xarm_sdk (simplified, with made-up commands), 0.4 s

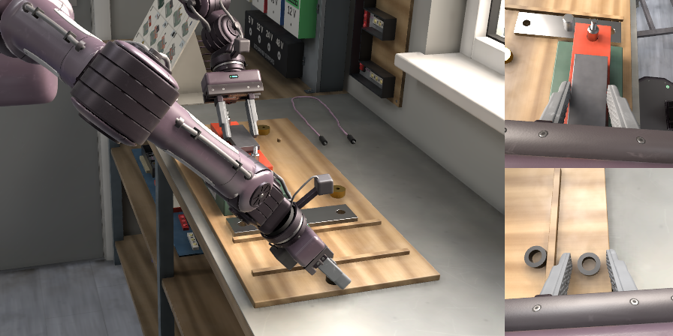R 529 -321 28, 68 4 -73, 6 -100 0, 42. L 481 52 126, 0 -66 -75, -100 -1 0, 44. Base. Camera 60 -1318 698, 28 87 -41, 95 -30 3
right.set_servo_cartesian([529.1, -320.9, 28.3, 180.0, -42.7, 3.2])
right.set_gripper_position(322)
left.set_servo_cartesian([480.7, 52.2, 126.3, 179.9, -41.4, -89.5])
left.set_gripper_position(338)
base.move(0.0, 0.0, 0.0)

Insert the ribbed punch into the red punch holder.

right.set_servo_cartesian([528.4, -320.9, 28.2, 180.1, -42.6, 3.2])
right.set_gripper_position(12)
left.set_servo_cartesian([479.9, 52.0, 119.5, 179.8, -41.4, -89.4])
left.set_gripper_position(454)
base.move(0.1, -0.1, 0.0)
